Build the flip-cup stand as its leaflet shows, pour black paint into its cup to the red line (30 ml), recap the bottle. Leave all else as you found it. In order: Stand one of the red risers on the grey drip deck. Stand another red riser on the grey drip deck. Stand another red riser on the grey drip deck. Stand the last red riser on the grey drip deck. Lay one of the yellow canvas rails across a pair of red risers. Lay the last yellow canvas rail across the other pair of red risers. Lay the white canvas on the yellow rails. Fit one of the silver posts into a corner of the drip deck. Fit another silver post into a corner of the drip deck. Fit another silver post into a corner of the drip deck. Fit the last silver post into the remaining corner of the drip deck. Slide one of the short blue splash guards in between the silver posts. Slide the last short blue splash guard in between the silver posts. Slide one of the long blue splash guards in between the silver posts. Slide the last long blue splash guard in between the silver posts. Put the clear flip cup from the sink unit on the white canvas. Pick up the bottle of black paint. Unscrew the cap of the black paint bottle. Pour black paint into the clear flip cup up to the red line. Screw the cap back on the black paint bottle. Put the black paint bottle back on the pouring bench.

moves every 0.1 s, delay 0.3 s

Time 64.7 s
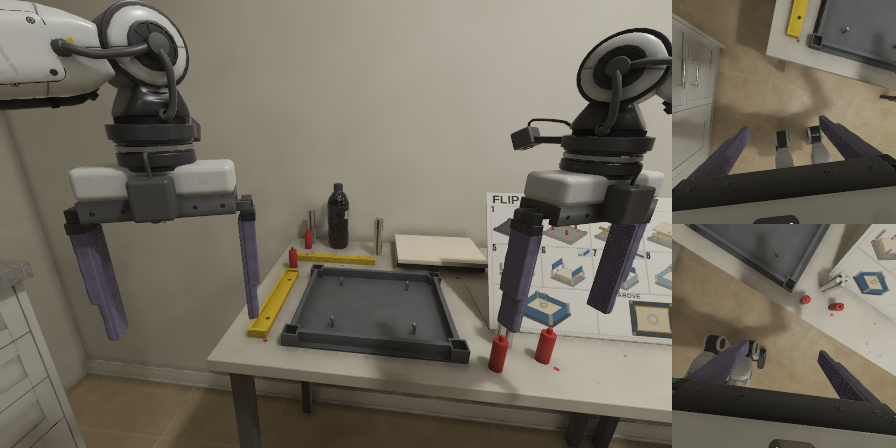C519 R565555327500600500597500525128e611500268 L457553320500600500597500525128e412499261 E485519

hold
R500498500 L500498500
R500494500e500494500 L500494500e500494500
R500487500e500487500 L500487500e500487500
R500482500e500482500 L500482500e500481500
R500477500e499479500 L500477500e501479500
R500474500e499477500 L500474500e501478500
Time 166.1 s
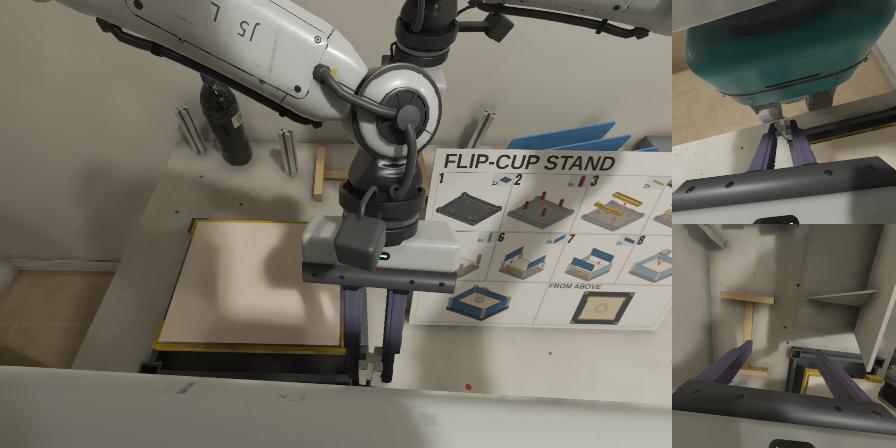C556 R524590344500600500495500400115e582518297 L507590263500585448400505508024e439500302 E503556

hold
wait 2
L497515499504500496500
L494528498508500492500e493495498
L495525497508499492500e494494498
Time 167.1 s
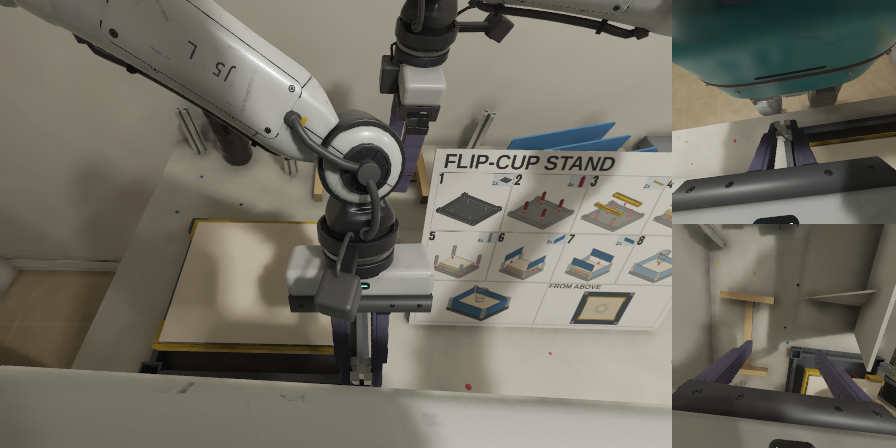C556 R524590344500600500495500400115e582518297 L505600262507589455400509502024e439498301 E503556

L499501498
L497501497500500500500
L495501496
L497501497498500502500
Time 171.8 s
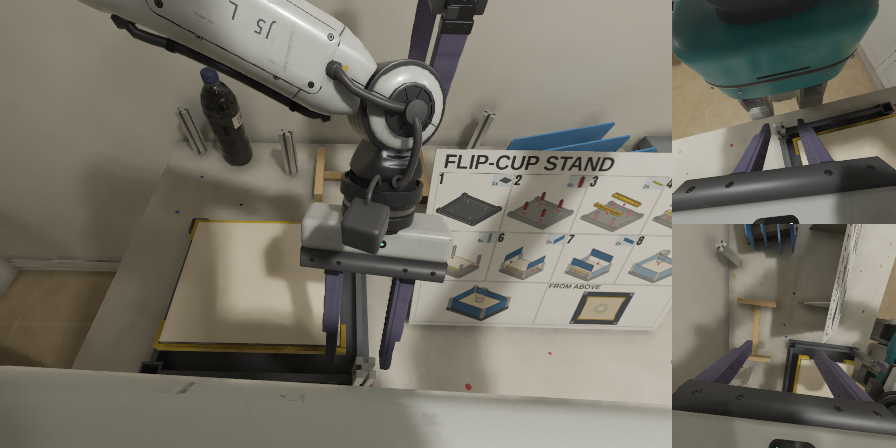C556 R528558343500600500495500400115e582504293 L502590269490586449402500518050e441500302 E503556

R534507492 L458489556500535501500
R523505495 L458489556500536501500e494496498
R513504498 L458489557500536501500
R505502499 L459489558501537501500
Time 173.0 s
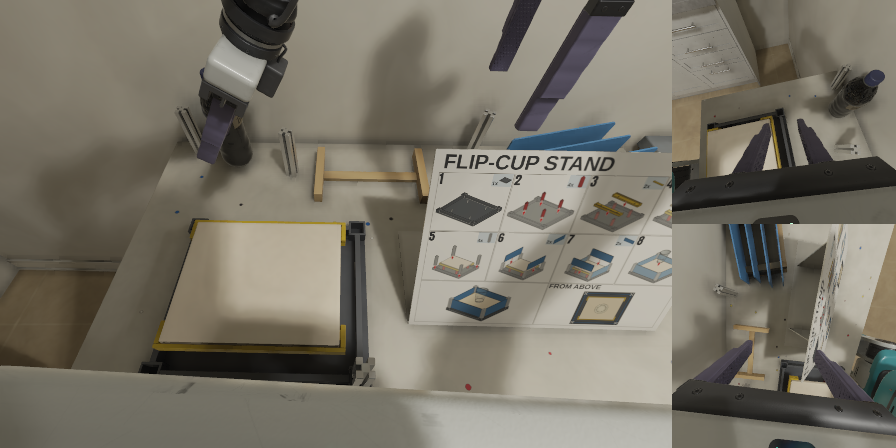C556 R553555337500600500495500400115e602505282 L450573340448585509517500599050e421498299 E503556

L466489557501536500500e465506485
L466489556500537500500
L467492554501537501500
L471501549501537501500
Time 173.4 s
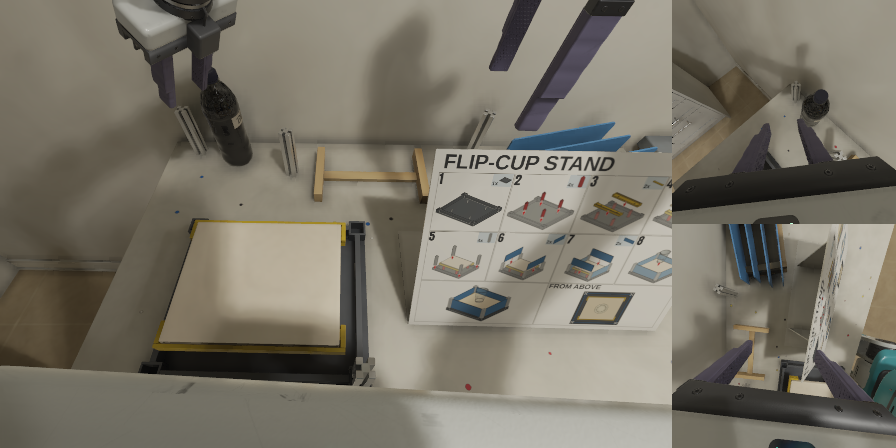C556 R553555337500600500495500400115e602505282 L435568364460585534565500576050e405499294 E503556

L475512542501534501500
L479530534501523500500
L483545525501511500500
L491549515501504501500
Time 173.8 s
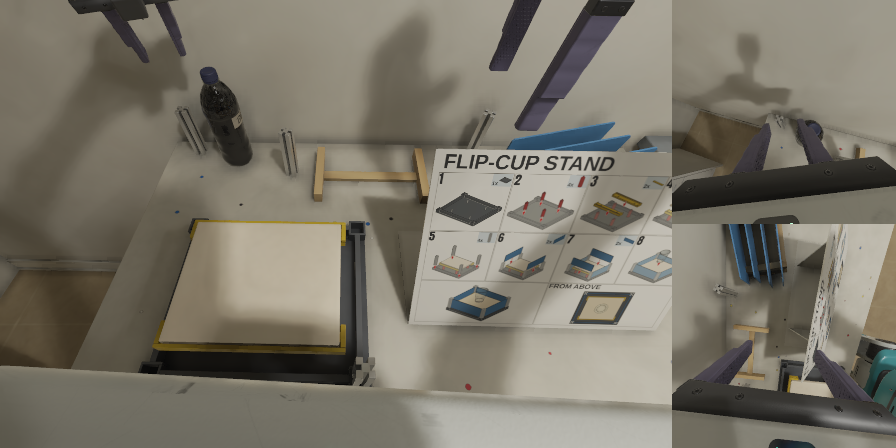C556 R553555337500600500495500400115e602505282 L422565387483585549595501531050e394505290 E503556

L496544506
L499532501
L500519500
L500509500
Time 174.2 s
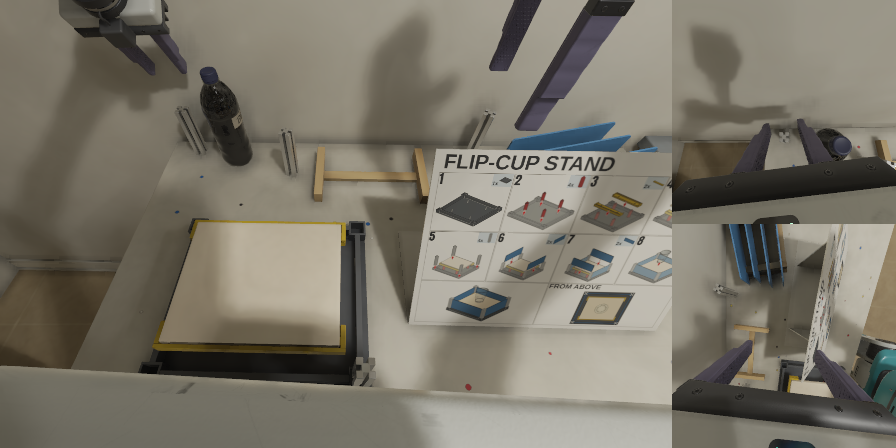C556 R553555337500600500495500400115e602505282 L415582398494585552600501510050e393517293 E503556

hold
hold
hold
hold
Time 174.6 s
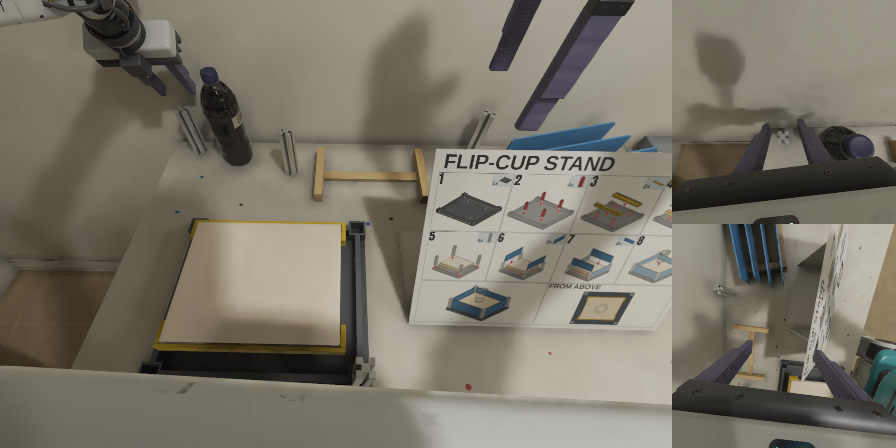C556 R553555337500600500495500400115e602505282 L414591398494585553600501509050e393521294 E503556

L497508499500498499500
L493516499500495499500e501502501
L493523499499495499500
L497525499500497499500
L498527499
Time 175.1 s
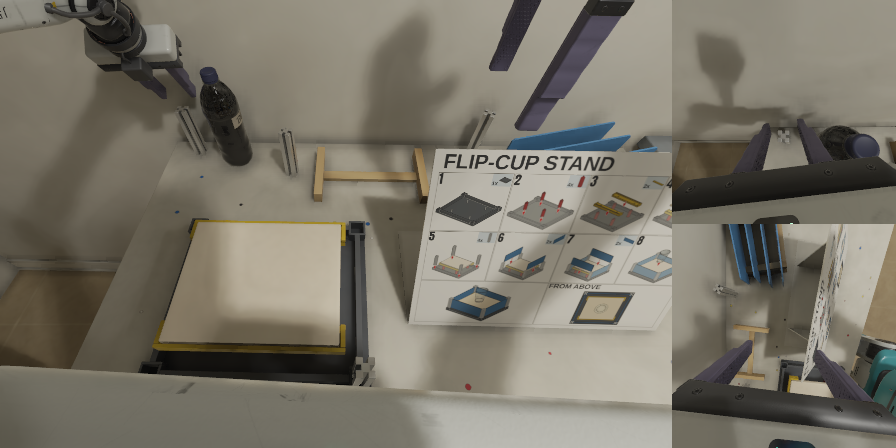C556 R553555337500600500495500400115e602505282 L413594398493585552599500512050e392521294 E503556

L499524500500499500500
L500519500
L500513500
hold
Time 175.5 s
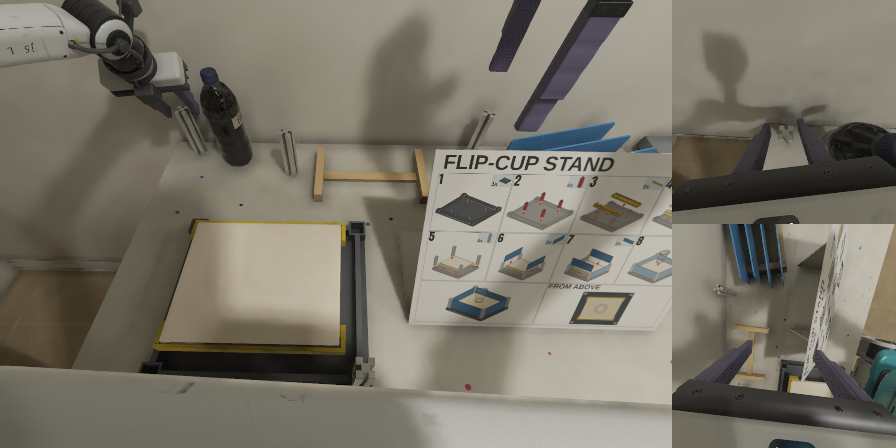C556 R553555337500600500495500400115e602505282 L412605398492585552599499516050e393525295 E503556

L500502500
L500500500500500500460
L500500500500500500460
L500500500500500500460
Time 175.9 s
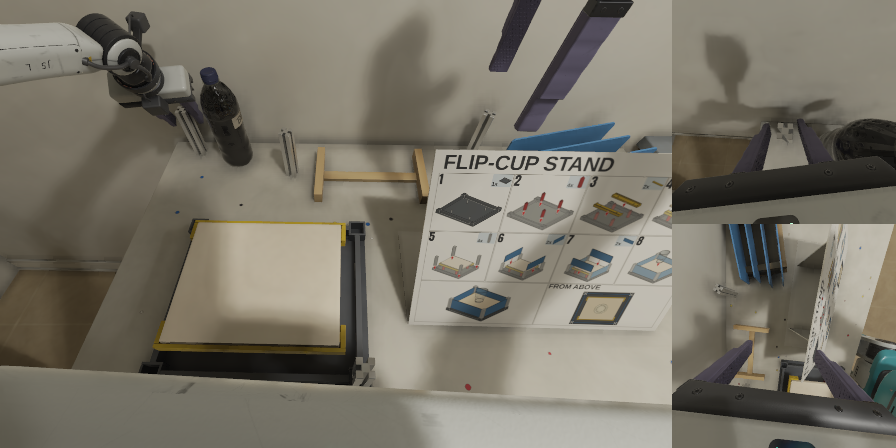C556 R553555337500600500495500400115e602505282 L412610398492585552599500516050e395528296 E503556

hold
L500500500500500500460
hold
hold
hold
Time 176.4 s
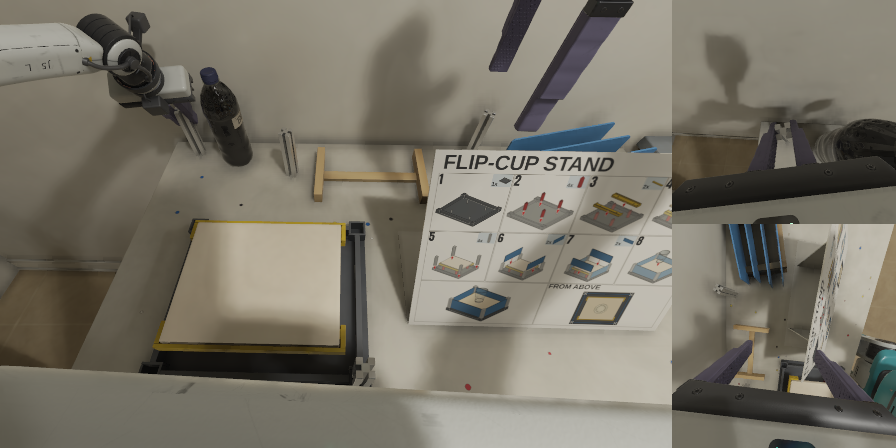C556 R553555337500600500495500400115e602505282 L412609398492585552599500516024e395528296 E503556

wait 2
L501490499
L501480497
L499471486500501500500
L498470472500502500500
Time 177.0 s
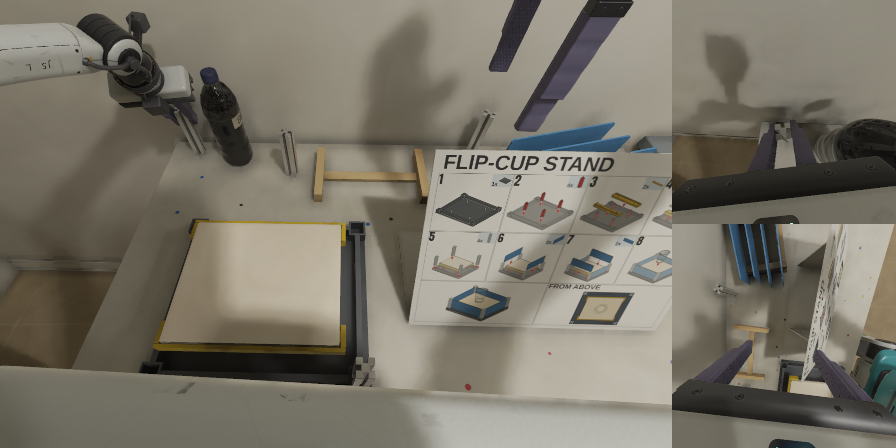C556 R553555337500600500495500400115e602505282 L412609398492585552599500516024e395528296 E503556

L499475457500503500500
L503483446499503500500
L516488445499503500500e475491470
L532491451e487490481
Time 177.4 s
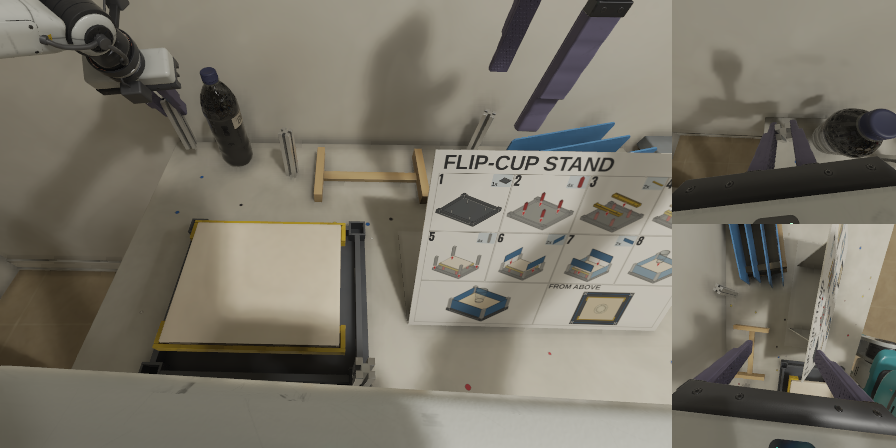C556 R553555337500600500495500400115e602505282 L411597389493585552599500514024e388522290 E503556

L545494462499502500500
L553495470499503500500
L558496476499503500500
L559497479
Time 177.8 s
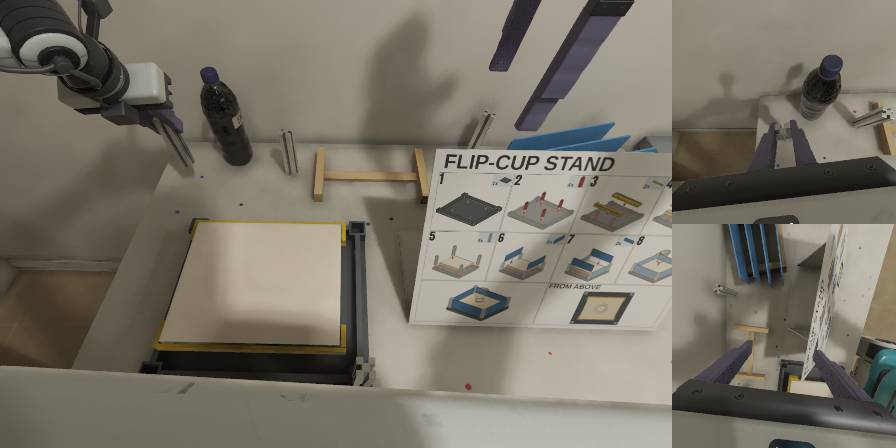C556 R553555337500600500495500400115e602505283 L421592367494585553599500511024e377517277 E503556

L559497480500502499500e530488525
L559496479500503499500e533486524
L559496479500503500500
L559497480500503500500
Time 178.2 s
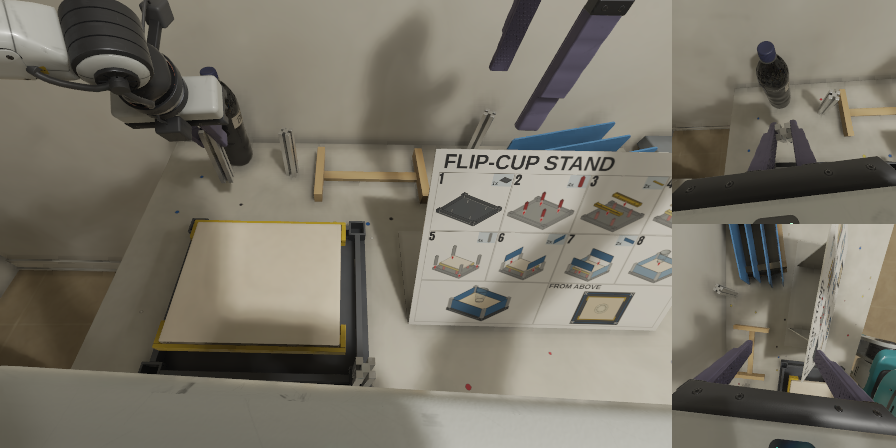C556 R553555337500600500495500400115e602505282 L446590357496585552600500508024e384513284 E503556

L558497480500503500500
L558497480499503499500
L558497480
L557498480500502500500e553495513
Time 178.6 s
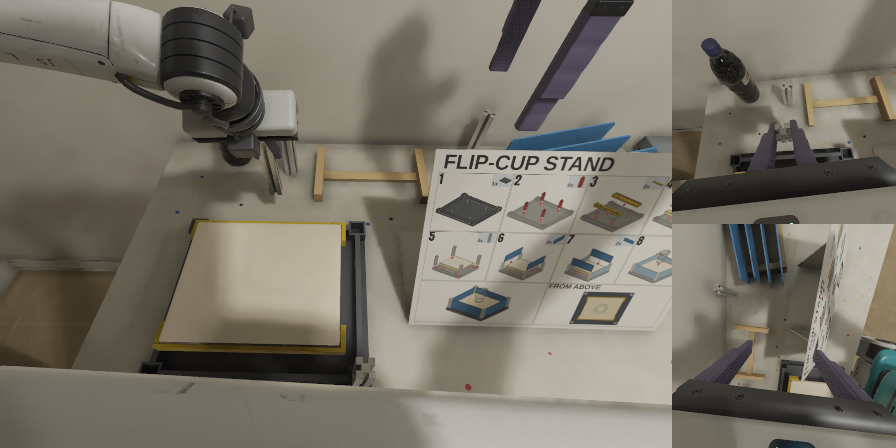C556 R553555337500600500495500400115e602505282 L472589348498585553600500504024e401509295 E503556

L552501481500502500500e550497509
L544504485500502499500e540503506
L530508490500503499500e527504503
L517510495e516505502
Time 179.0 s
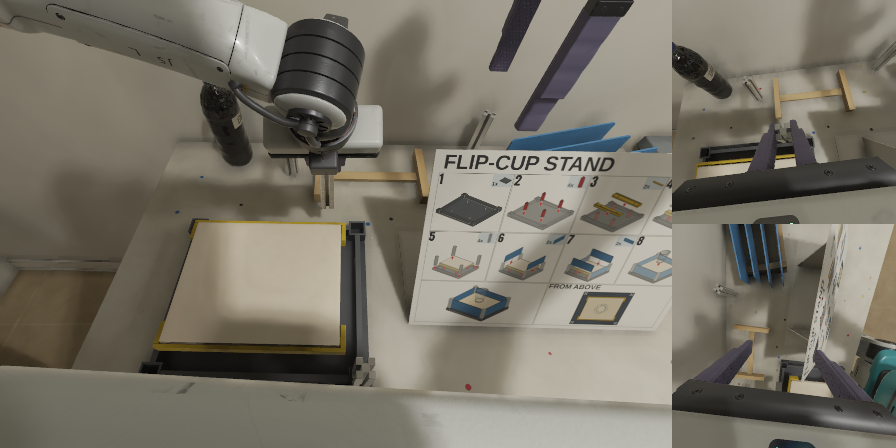C556 R553555337500600500495500400115e602505282 L497588339499585552600501501024e423507303 E503556

L507506498
L501502499
hold
hold
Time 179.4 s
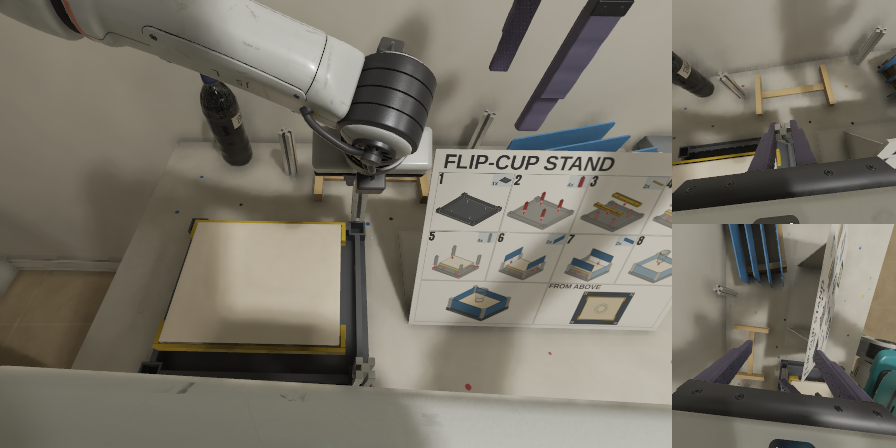C556 R553555337500600500495500400115e602505282 L508592335501585552600500498024e437508305 E503556

hold
L497511499505501496500
L495522498510501492500
L496522496508501492500
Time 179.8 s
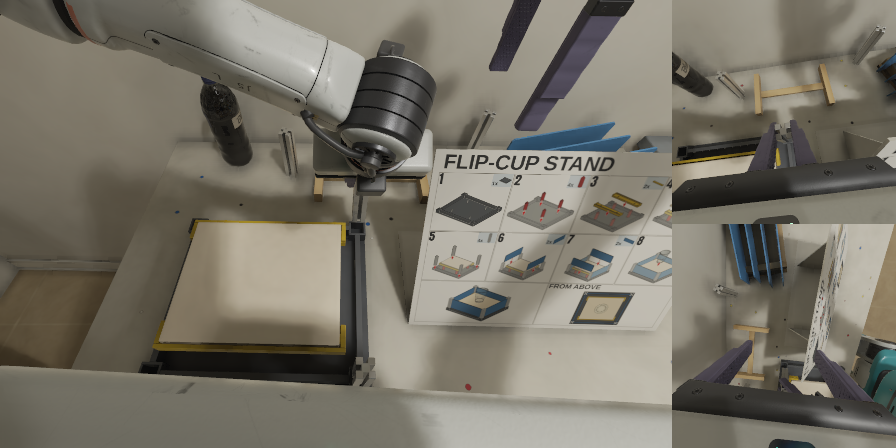C556 R553555337500600500495500400115e602505282 L508592335501585552600500498024e437508305 E503556

L497516496504500494500
L498511498
L499507499501500500500
hold
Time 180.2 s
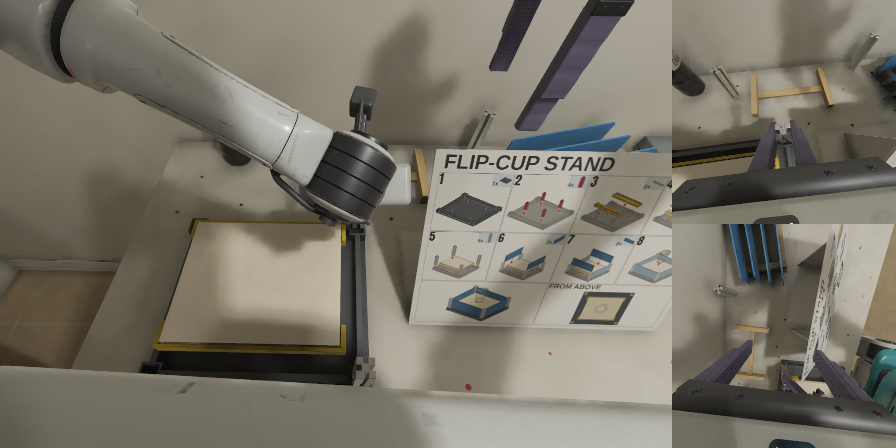C556 R553555337500600500495500400115e602505282 L507599334510579561599490496024e434513306 E503556

L498501498
L496501497
L496501496
L497501498498500502500
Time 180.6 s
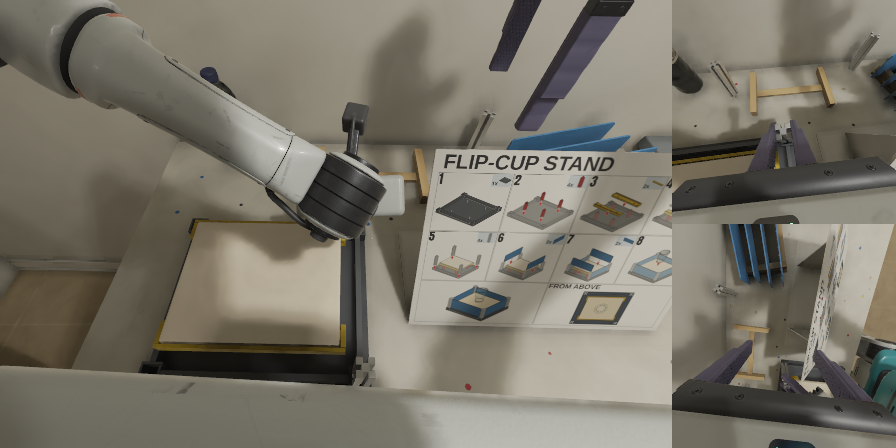C556 R553555337500600500495500400115e602505283 L506602333511578562599489496024e434515307 E503556

L499502500496500504500
L501503502495499506500
L503504503494500508500
L504504505493500508500
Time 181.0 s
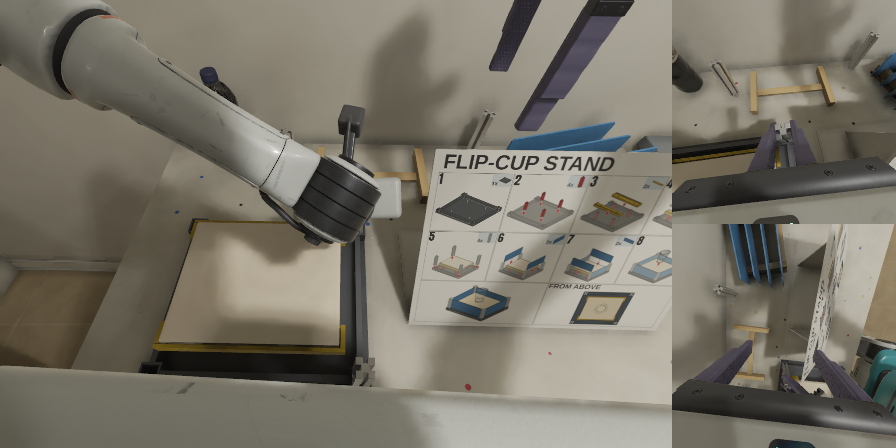C556 R553555337500600500495500400115e602505282 L506602333511578561599489496024e433515307 E503556

L504504505494500506500
L502503502497500504500
hold
hold
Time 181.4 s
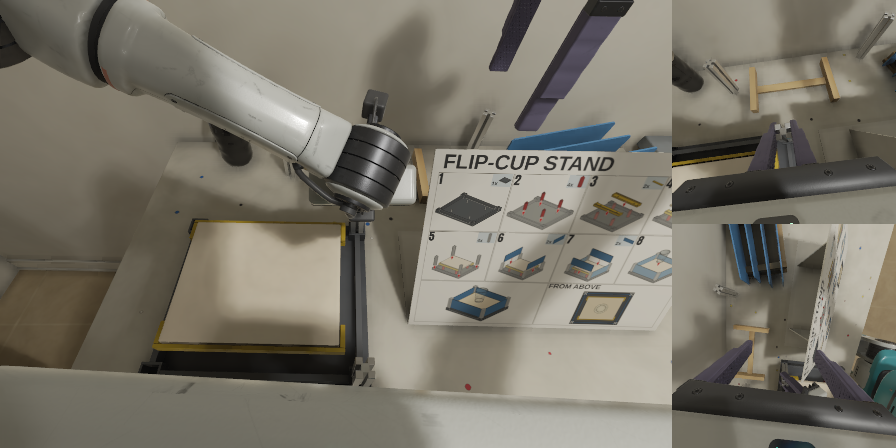C556 R553555337500600500495500400115e601505282 L508603335503584554600498497024e437515307 E503556

hold
L499501500
L499503500
L499505501
L500505500499500501500
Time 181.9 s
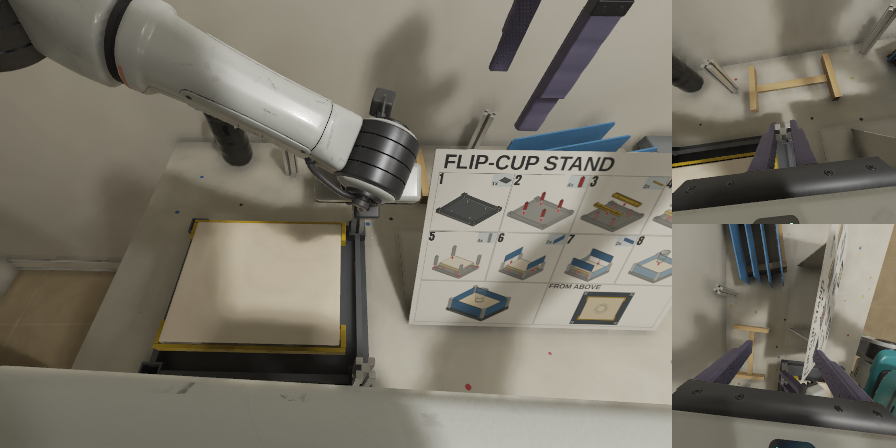C556 R553555337500600500495500400115e602505282 L508604335502585553600500497024e439515307 E503556

L500505500
L499506500
L499506500
L499505500
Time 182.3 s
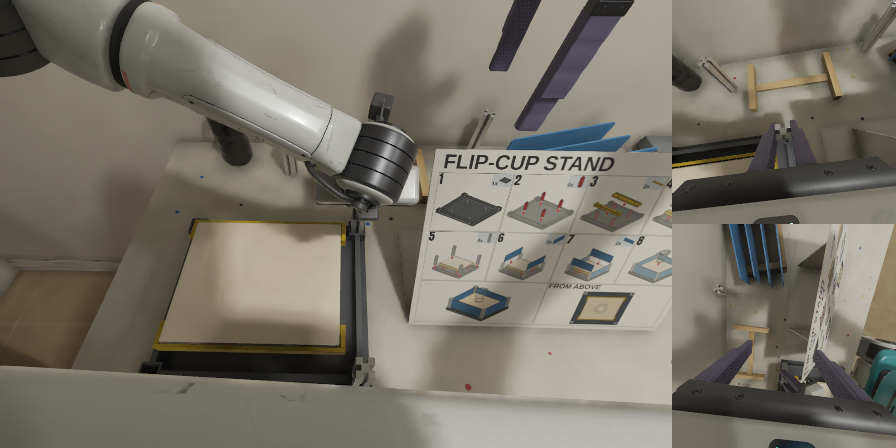C556 R553555337500600500495500400115e602505282 L508606335502585552600500497024e439516307 E503556

L499503500
hold
hold
L500500500500500500500
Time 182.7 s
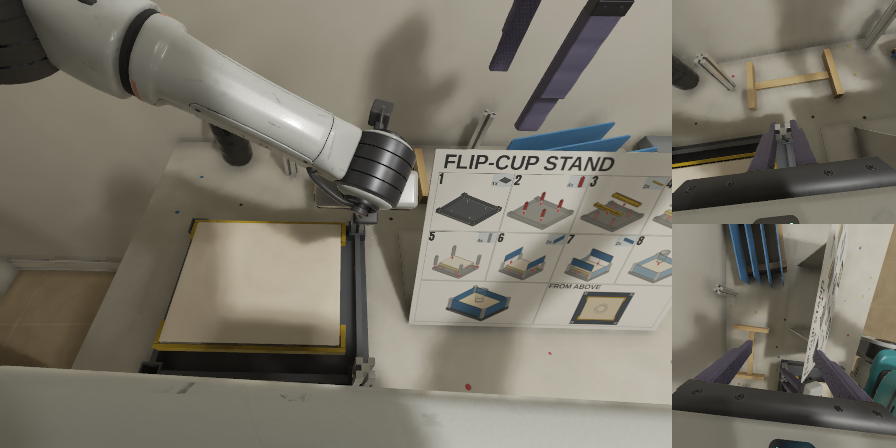C556 R553555337500600500495500400115e602505283 L508608335502585552600500497024e440517307 E503556

hold
hold
hold
L500500500500500500526
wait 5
R502502502500499500460 L500498500
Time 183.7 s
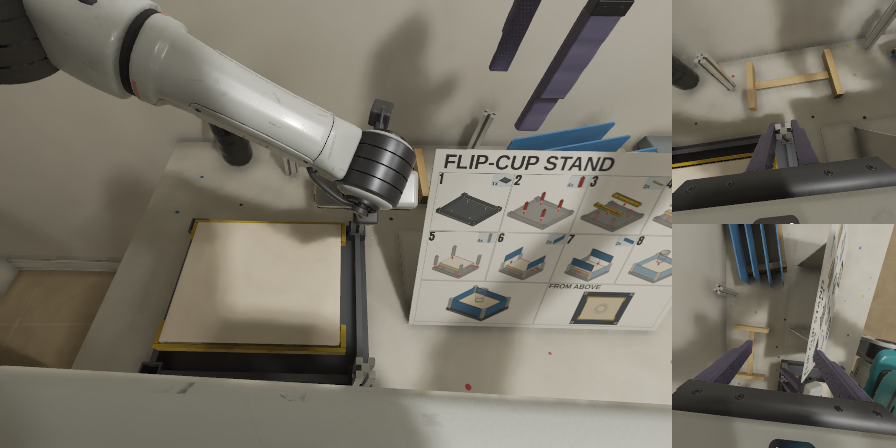C556 R553555337500600500495500400115e602505282 L508608335502585552600500497038e440517307 E503556

R506507509500495497460 L500492500
R512514519500490494460 L499484500
R517522529501483492500 L499476501
R523528538502478489500 L500473500
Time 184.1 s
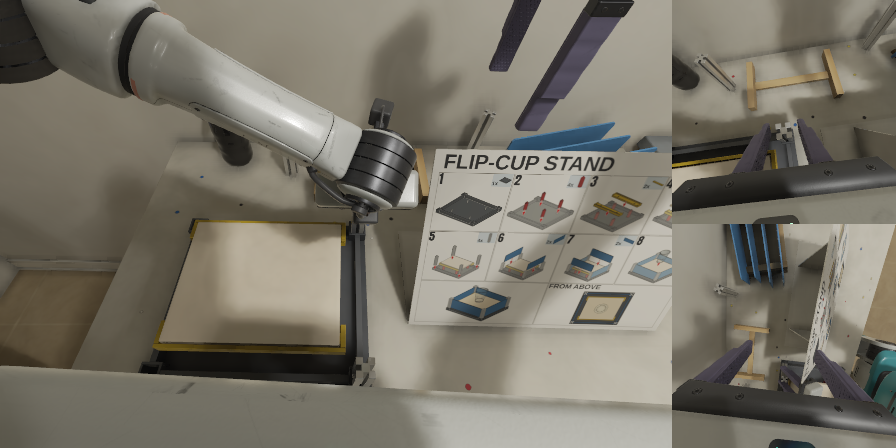C556 R554555338501600500496500400115e602505283 L508607335502585552600500497050e440517307 E503556

R527532545504476487460 L501480500
R528534549505474487472 L500488500
R528534550506473487500 L500495500
R527534551508473487500
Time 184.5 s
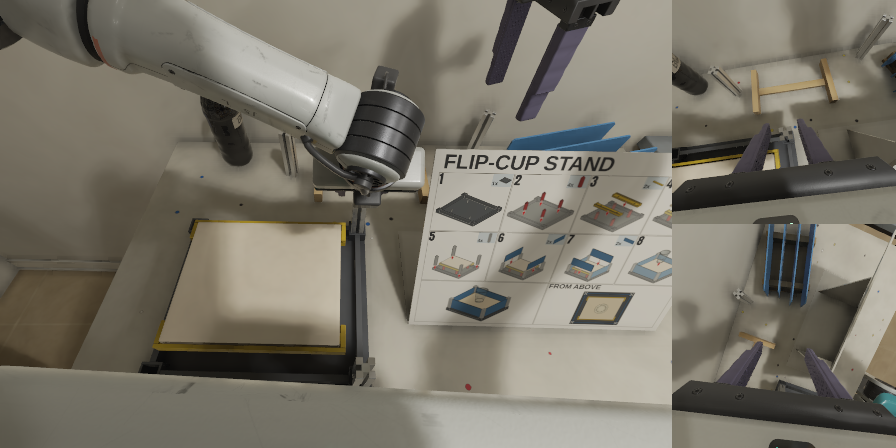C556 R563566352514599503524500403075e596508288 L508597335502585552600500497050e438512306 E503556

R526534552510473488500
R525532550510474490500
R521528544510477492500
R517522535509482493500
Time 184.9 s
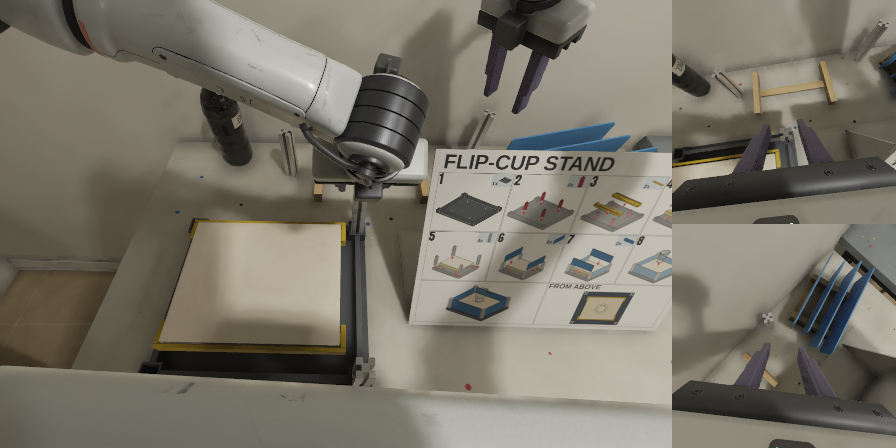C556 R575581374528594520560499420051e591516293 L508595335502585552600500497050e437510305 E503556

R511514524507487496500
R506508514504492498500
R503503507
hold
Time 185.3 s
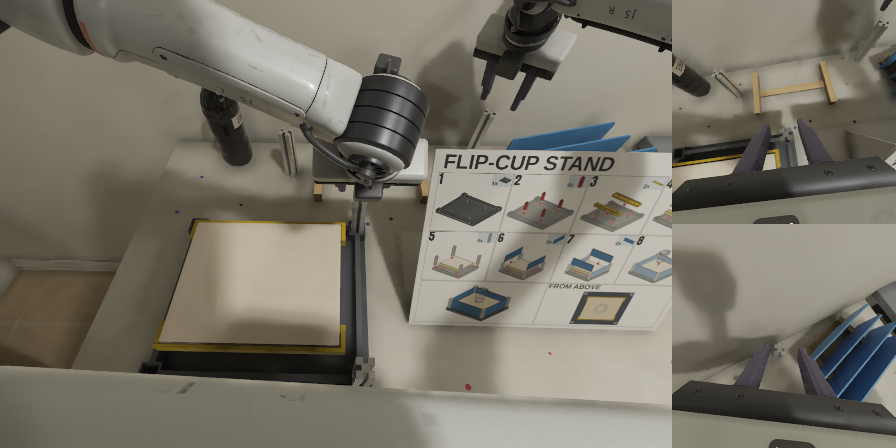C556 R583592391529587540581499442051e591524294 L508595335502585552600500497050e437510305 E503556

R499500500501500500500
hold
hold
hold
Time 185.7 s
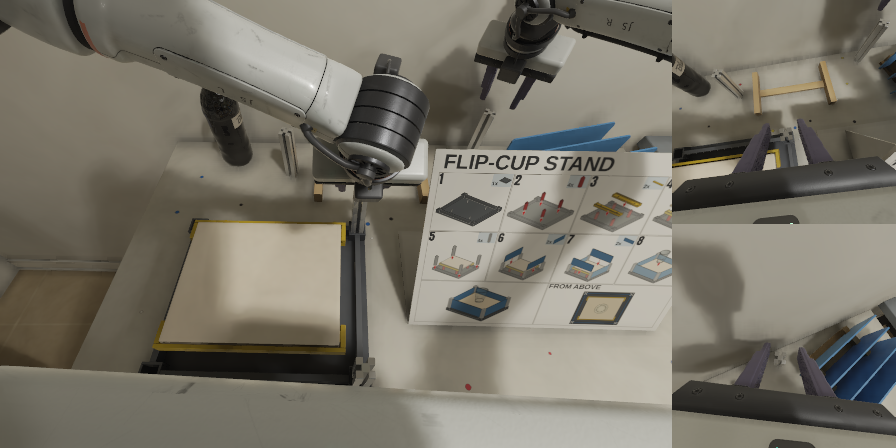C556 R584593393528586543584500446051e591526294 L508595335502585552600500497050e437510305 E503556

R498511501500498500500
R497522502500497501500
R498529502
R499529501500499500500
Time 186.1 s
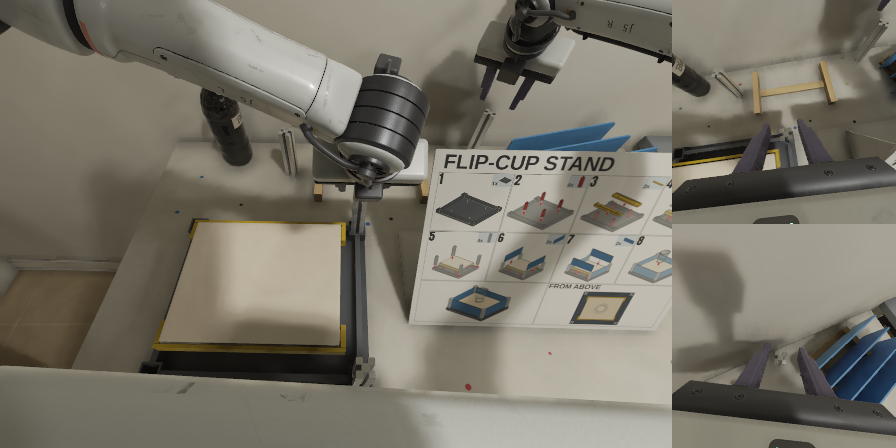C556 R584593393528585544584500446051e592526294 L508595335502585552600500497050e437510305 E503556

R499525500
R500518500
R500509500
hold
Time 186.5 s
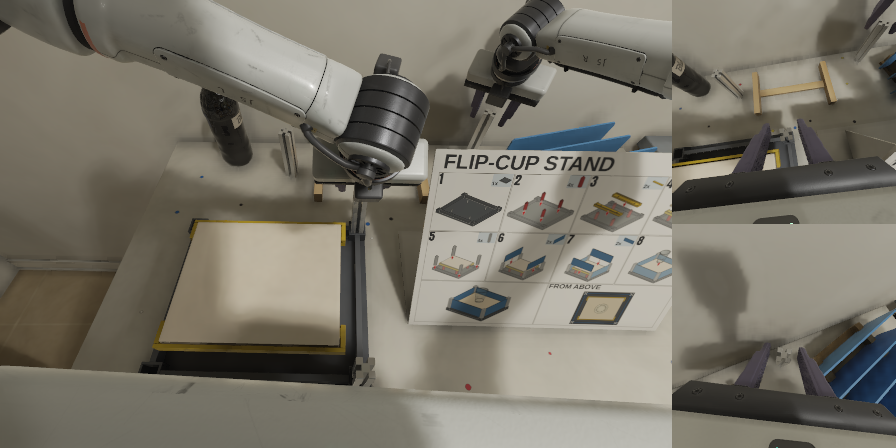C556 R583606394527586544586500448051e591531295 L508595335502585552600500497050e437510305 E503556

hold
R500500500500500500460
R500500500500500500460
R500500500500500500460
R500500500500500500460
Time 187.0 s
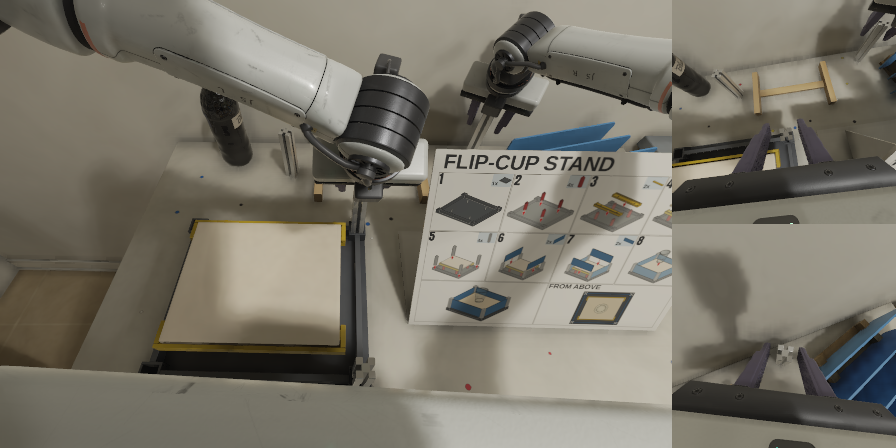C556 R583609394527586544586500448051e590534295 L508595335502585552600500497050e437510305 E503556

hold
hold
hold
hold
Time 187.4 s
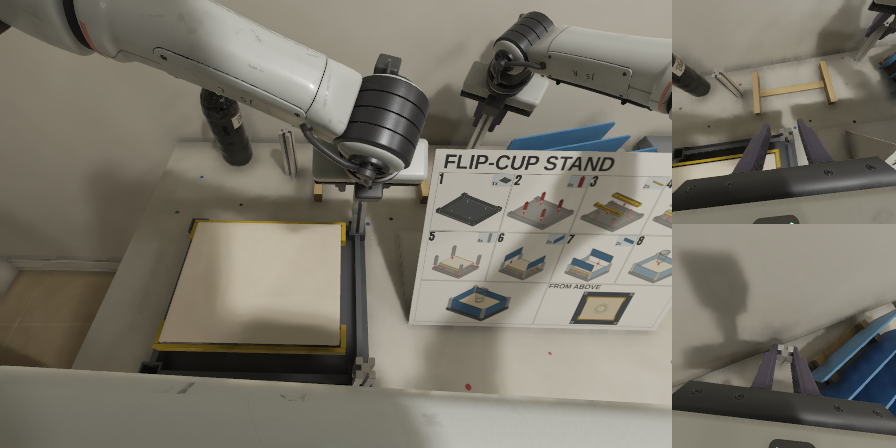C556 R583609394527586544586500448024e590534295 L508595335502585552600500497050e437510305 E503556

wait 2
R500490500 L500491500
R498479498 L500482500
R489469488e510476494 L500481500
R479465477e514472491 L500486500
R473462470 L500493500
R469461466
